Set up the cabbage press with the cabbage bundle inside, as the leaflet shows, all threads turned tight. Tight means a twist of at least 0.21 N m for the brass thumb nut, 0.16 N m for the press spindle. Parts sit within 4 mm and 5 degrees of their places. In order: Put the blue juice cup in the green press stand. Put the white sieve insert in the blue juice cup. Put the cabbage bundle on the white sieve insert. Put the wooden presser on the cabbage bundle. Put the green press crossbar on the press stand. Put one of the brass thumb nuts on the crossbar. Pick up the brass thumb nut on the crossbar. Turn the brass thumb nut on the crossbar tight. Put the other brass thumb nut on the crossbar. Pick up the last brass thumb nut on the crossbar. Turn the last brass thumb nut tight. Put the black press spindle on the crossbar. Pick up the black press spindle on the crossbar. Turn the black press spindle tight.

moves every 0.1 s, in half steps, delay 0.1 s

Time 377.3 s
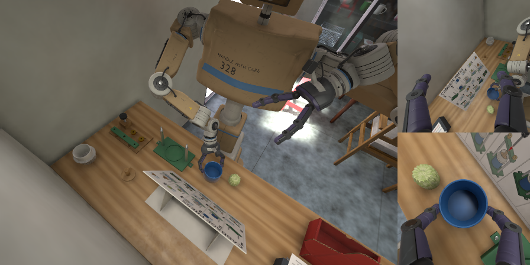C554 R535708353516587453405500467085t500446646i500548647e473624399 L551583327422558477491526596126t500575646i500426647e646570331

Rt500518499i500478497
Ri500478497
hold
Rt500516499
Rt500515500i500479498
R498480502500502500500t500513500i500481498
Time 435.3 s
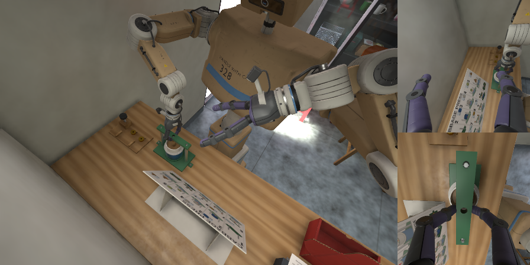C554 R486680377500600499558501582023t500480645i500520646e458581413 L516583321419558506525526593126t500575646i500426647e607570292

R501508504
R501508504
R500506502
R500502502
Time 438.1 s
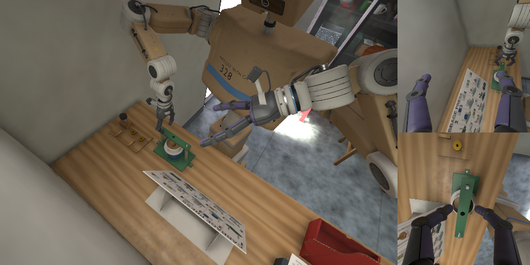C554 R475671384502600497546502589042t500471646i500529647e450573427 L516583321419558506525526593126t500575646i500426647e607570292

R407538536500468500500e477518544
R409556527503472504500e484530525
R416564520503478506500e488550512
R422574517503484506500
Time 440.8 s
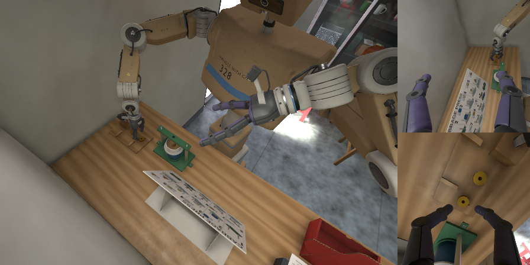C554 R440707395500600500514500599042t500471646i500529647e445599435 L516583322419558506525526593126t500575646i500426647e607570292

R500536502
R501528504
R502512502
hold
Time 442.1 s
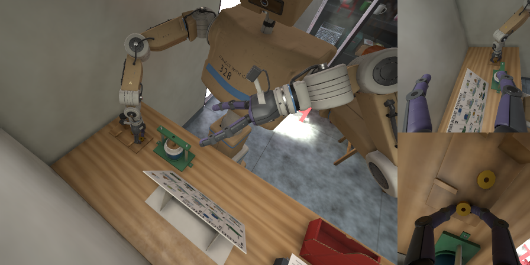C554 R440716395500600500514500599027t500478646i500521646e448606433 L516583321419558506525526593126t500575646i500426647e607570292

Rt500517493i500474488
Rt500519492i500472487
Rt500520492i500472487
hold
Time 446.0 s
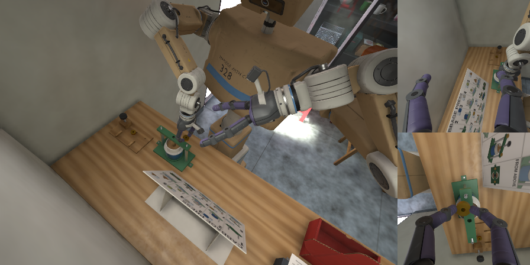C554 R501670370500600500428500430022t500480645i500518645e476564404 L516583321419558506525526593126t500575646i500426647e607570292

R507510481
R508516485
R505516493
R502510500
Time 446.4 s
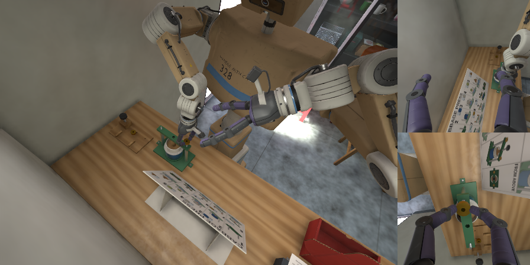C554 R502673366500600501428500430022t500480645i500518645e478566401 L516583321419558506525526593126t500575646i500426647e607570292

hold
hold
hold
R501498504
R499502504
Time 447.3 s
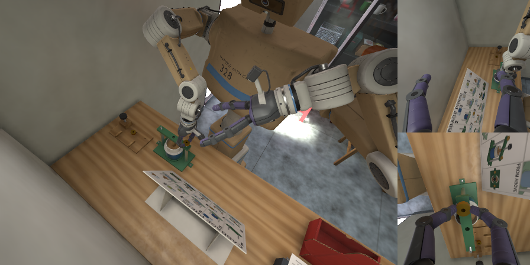C554 R502675366499600500428500430022t500480645i500518645e478568401 L516583321419558506525526593126t500575646i500426647e607570292

hold
hold
hold
hold
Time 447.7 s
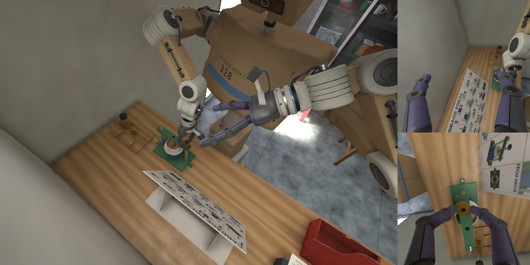C554 R502675366500600500428500430022t500480645i500518645e478568401 L516583321419558506525526593126t500575646i500426647e607570292

hold
R501500504
R501502504
R500504502
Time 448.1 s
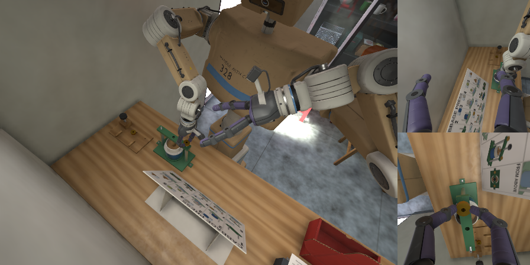C554 R502675366499600500428500430022t500480645i500518645e478568401 L516583321419558506525526593126t500575646i500426647e607570292

hold
hold
hold
R500500502
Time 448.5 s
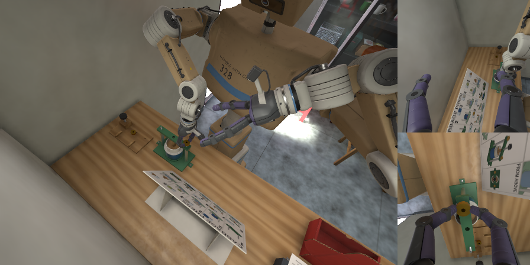C554 R502675366500600500428500430022t500480645i500518645e478568401 L516583321419558506525526593126t500575646i500426647e607570292

hold
R499498504
R501496506
R501498506
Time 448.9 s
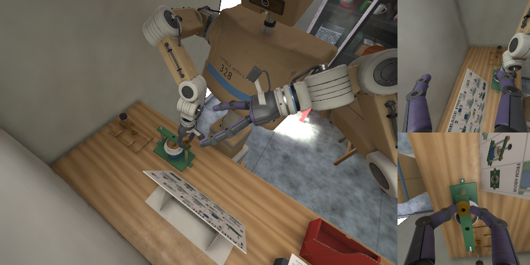C554 R502675366500600500428500430022t500480645i500518645e478568401 L516583321419558506525526593126t500575646i500426647e607570292

R501498504i500471486
R502496502
hold
R502500502
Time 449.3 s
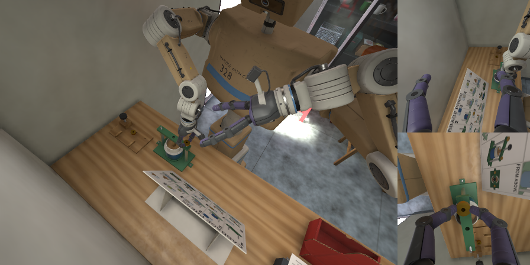C554 R502674366500600500428500430022t500480645i500518645e478568401 L516583321419558506525526593126t500575646i500426647e607570292

R500502502
R501504504
R499504504
R498504502
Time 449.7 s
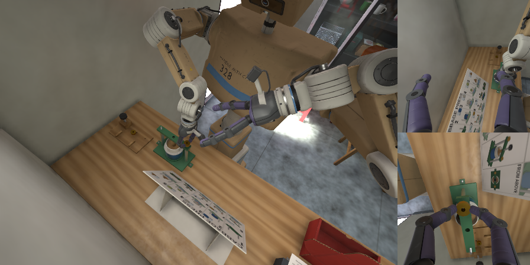C554 R502676366500600500428500430022t500480645i500518645e478569400 L516583321419558506525526593126t500575646i500426647e607570292

R500502502
R500502502
R499504504
R498504502
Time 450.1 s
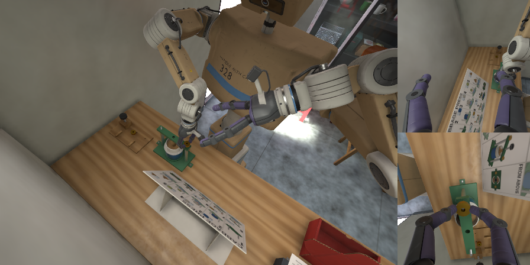C554 R502677366500600501428500430022t500479645i500518645e479570400 L516583321419558506525526593126t500575646i500426647e607570292

R498504502
R501504504
R501504504
R499504504502500500500
hold
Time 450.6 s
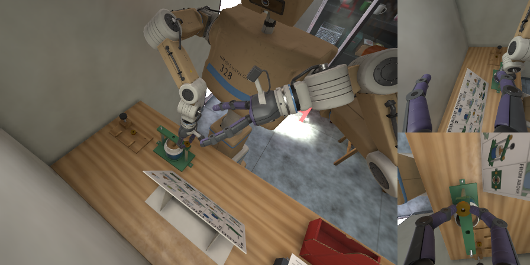C554 R502677366500600500428500430022t500479645i500518645e479570400 L516583321419558506525526593126t500575646i500426647e607570292

hold
R501504504502500498500
hold
R501498504498500500500
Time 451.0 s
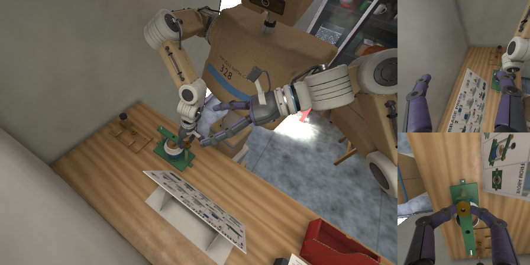C554 R502677366500600502428501430022t500479645i500518645e479570400 L516583321419558506525526593126t500575646i500426647e607570292

R501498504498500502500
hold
hold
hold
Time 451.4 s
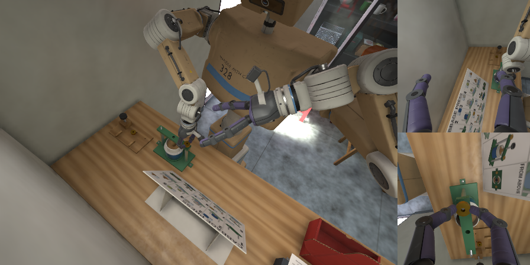C554 R502677366500600501428501430022t500479645i500518645e479570400 L516583321419558506525526593126t500575646i500426647e607570292

R499498504500548500500
R499498504498598500500
R501500506498624502500
R501500506500620502500
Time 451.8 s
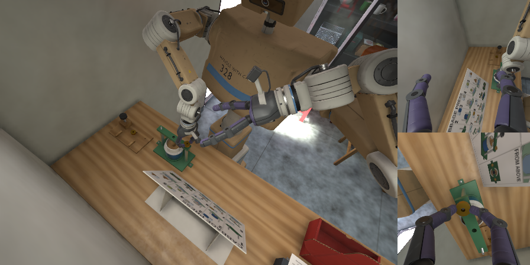C554 R502677366500600501409501458022t500479645i500517645e477572400 L516583321419558506525526593126t500575646i500426647e607570292

R501500504500620502500
R501500504500622502500
R503500506500622502500
R503500506500622502500
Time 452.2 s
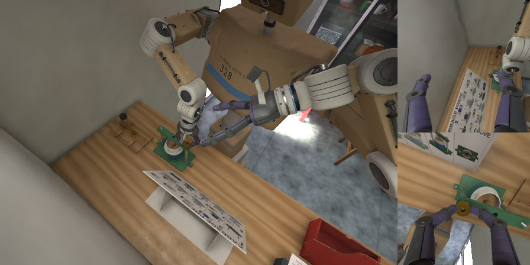C554 R502677366500600501409499542022t500479645i500518645e473578401 L516583321419558506525526593126t500575646i500426647e607570292

R503500504498622502500
R503498504498622502500e496516501
R503500504500622502500e502506498
R503500504500624502500e502508498
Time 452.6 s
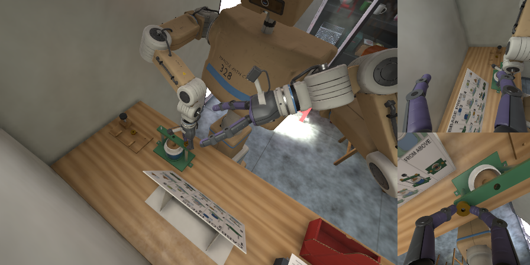C554 R502677366500600501473499596022t500480645i500518645e471583402 L516583321419558506525526593126t500575646i500426647e607570292

R502500502500624502500e500504498
R502500502500622500500e506496497
R502500502500622500500
R502500502500624500500e500504500
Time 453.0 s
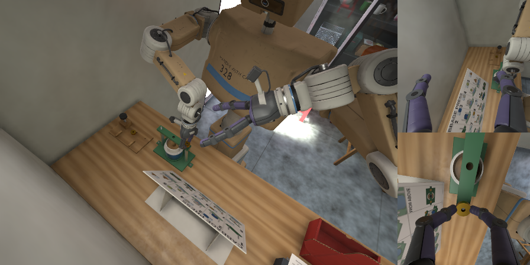C554 R503677366500600501557499582022t500480645i500518645e472583402 L516583321419558506525526593126t500575646i500426647e607570292

R500500502500622502500e502502498
R500498502500622502500e504498497
R500500500500622500500e500504500
R500500502498624500500e502500500
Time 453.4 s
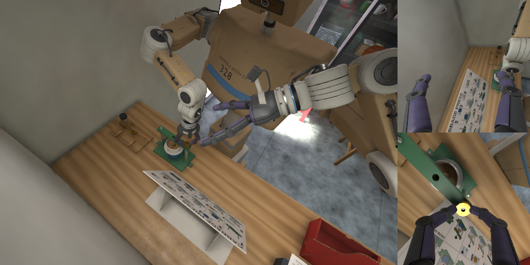C554 R503677366499600501600500509022t500480645i500518645e472583401 L516583321419558506525526593126t500575646i500426647e607570292

R500498502498622502500e502500498
R498500502500622502500e504500497
R498500502500624500500e502500500
R498498502498624500500e498504502
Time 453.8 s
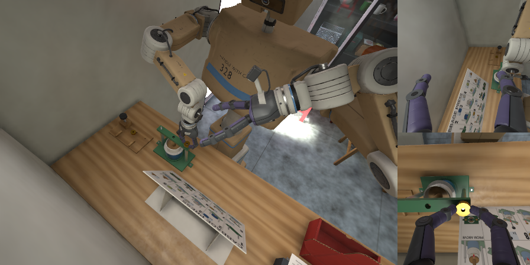C554 R503677366499600501570501429022t500479645i500518645e472583401 L516583321419558506525526593126t500575646i500426647e607570292

R498498502498624502500
R499500504500616502500e498516500
R498500502500574500500
R498498502498530500500
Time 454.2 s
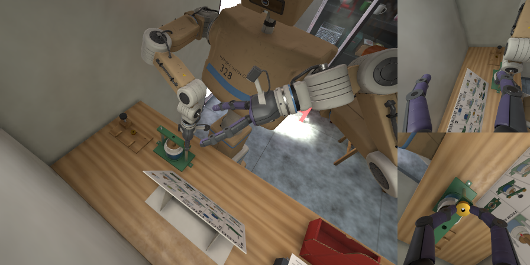C554 R502677366500600502492502400022t500479645i500518645e472585402 L516583321419558506525526593126t500575646i500426647e607570292

hold
hold
R500498502500500500500
hold
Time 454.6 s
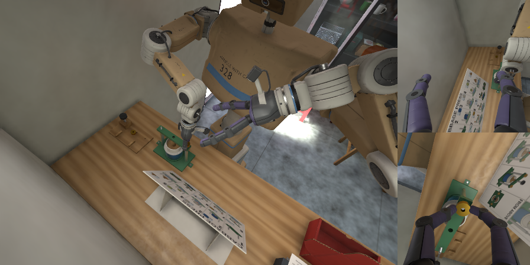C554 R502677366500600501478501402022t500479645i500517645e471585402 L516583321419558506525526593126t500575646i500426647e607570292

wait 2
Rt500517493i500476489
Rt500507498i500489497
Rt500499500i500501500
Rt500497500i500503500
Rt500497500i500504500
hold
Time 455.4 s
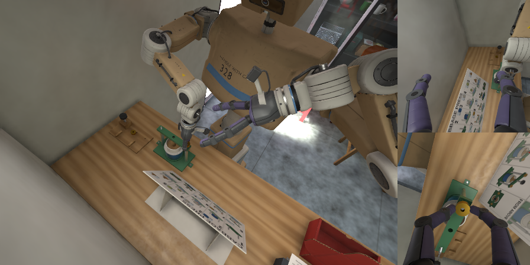C554 R502677366500600501478501402026t500477645i500519645e471585402 L516583321419558506525526593126t500575646i500426647e607570292

hold
hold
R501496506500496500500i500503500
R501498504500460500500i500503501
R499498504500414498500t500499501i500503501
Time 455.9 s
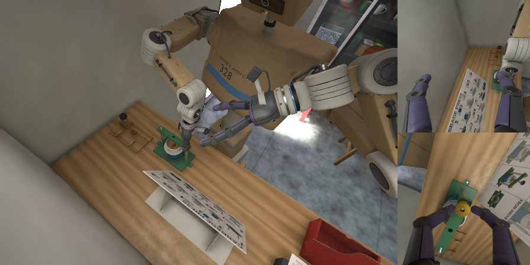C554 R502677366500600501479501402031t500475645i500522646e471585402 L516583321419558506525526593126t500575646i500426647e607570292

R501498504500386498500i500502501
R499498504500378498500e510470496
R501498504500378500500i500501500
R500496502500380498500i500501500
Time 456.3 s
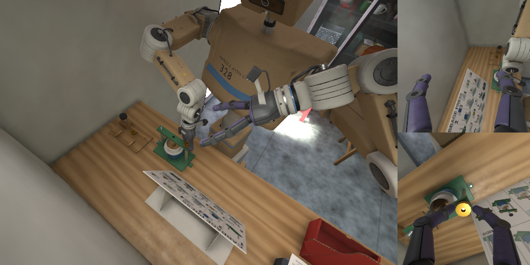C554 R502677366500600501550501413035t500474646i500525647e472581401 L516583321419558506525526593126t500575646i500426647e607570292

R501496504500378498500
R499496504500378498500e515474495
R501498504500378500500
R501496504500378500500
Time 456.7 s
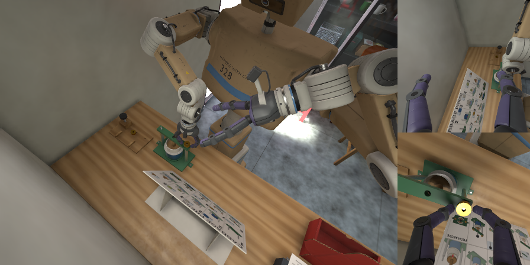C554 R502677366500600501598500481035t500474646i500526647e475576401 L516583321419558506525526593126t500575646i500426647e607570292

R501496504500380498500e504494499
R501496504500378498500e498504500
R499498504500378498500e498504500
R499498504500378500500e506500497
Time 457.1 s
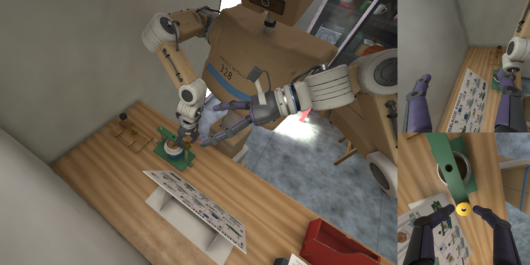C554 R503677366500600501577499563035t500474646i500526647e476573400 L516583321419558506525526593126t500575646i500426647e607570292

R501498504500376500500e504502497
R501496504500378500500e498502500
R500496502500378498500e500502500
R500498502500380498500e500502500
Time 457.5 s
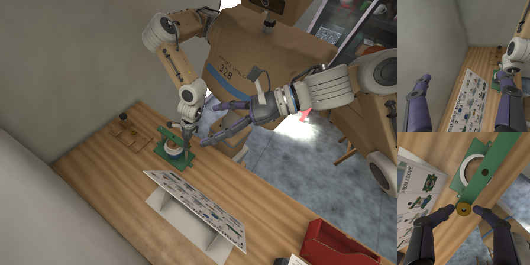C554 R502677366500600501501499600035t500474646i500526647e477573400 L516583321419558506525526593126t500575646i500426647e607570292

R501498504500380498500e500500500
R501496504500378498500e498502500
R501496504500380500500e498502500
R501498504500376500500
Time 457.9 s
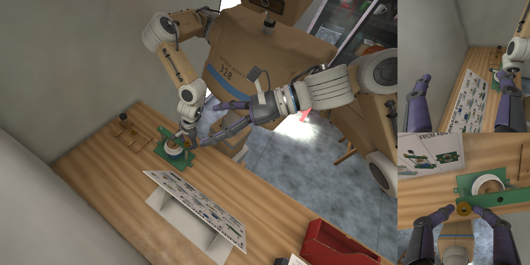C554 R502677366500600501425499566035t500474646i500526647e477573400 L516583321419558506525526593126t500575646i500426647e607570292

R501498504500376498500e500500500
R501496504500380498500
R501498504500418498500
R499498504500464500500
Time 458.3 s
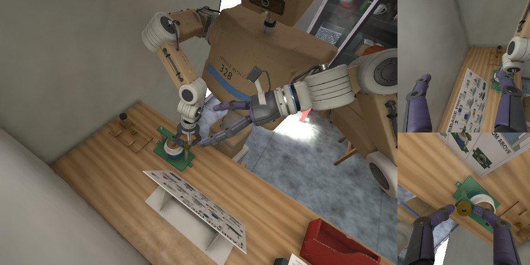C554 R503677366500600501401500484035t500474646i500526647e477572400 L516583321419558506525526593126t500575646i500426647e607570292

hold
hold
R500496502500468500500t500504500i500497500
R500496502500440500500t500506500i500495500
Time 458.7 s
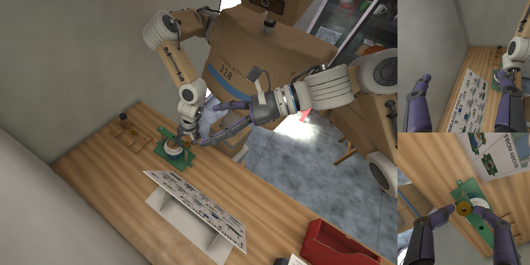C554 R502677366500600501405500469035t500474646i500526647e478571400 L516583321419558506525526593126t500575646i500426647e607570292

R501498504500450500500t500506500
Rt500504500i500495500
Rt500503499i500497499
R499498504500508500500t500509496i500487495
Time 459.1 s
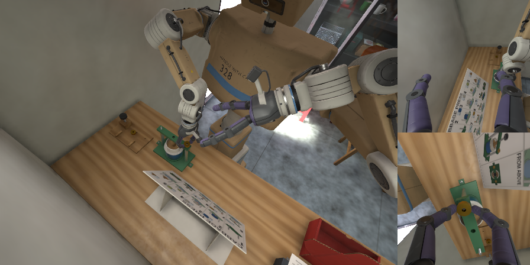C554 R503677366499600501418500443026t500479647i500522647e479570400 L516583321419558506525526593126t500575646i500426647e607570292

R501498504500548500500t500515493i500479491
R500496502498590500500t500515494i500479492
R500496502498612500500t500516494i500477491
R499496504500618502500t500517493i500475489
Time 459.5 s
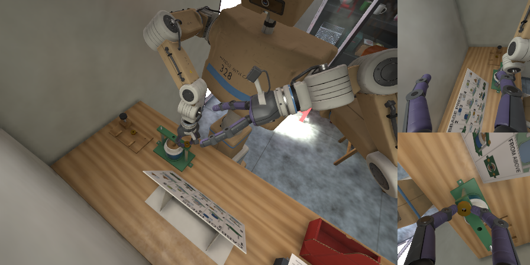C554 R503677366500600501404500471022t500481645i500520646e478572400 L516583321419558506525526593126t500575646i500426647e607570292

R501496504500620502500t500518493i500475489
R501496504500620502500i500476490
R501496504498618502500
R501496504498618502500t500517493
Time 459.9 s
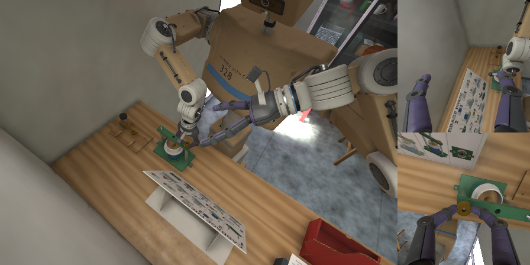C554 R503677366500600502415499553022t500481645i500520646e474577401 L516583321419558506525526593126t500575646i500426647e607570292

R501496504500620502500t500516494i500477491
R501498504500618500500
R501498504500618502500e496508501
R501496504500618502500t500515494i500479491
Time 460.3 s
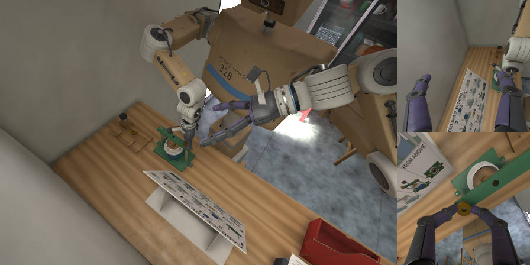C554 R502677366500600501484499599022t500481646i500520646e472583402 L516583321419558506525526593126t500575646i500426647e607570292

R501496504500622502500t500514495i500480492e506496497
R501498504500620502500e502496498
R501498504498618502500e500496500
R501496504498618502500e500504500
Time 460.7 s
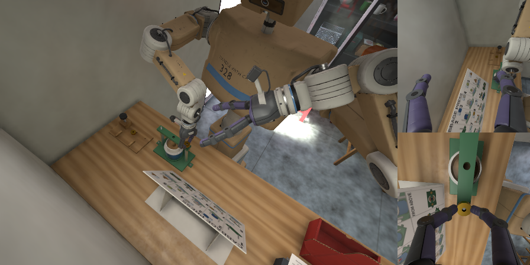C554 R502677366500600501564499577022t500481646i500520646e472583401 L516583321419558506525526593126t500575646i500426647e607570292

R501496504500620500500t500513495i500481493e500500500
R501498504500618500500e498502500
R501498504500618500500i500482493e502502500
R501496504500618502500e504498497
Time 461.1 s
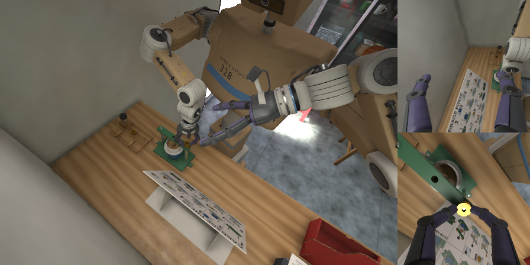C554 R502677366500600501600500503022t500481646i500519646e472583402 L516583321419558506525526593126t500575646i500426647e607570292

R501498504500620502500e502498498
R501498504498618502500e500500500
R501496504498620500500e498502502
R500496502498620500500e498502502
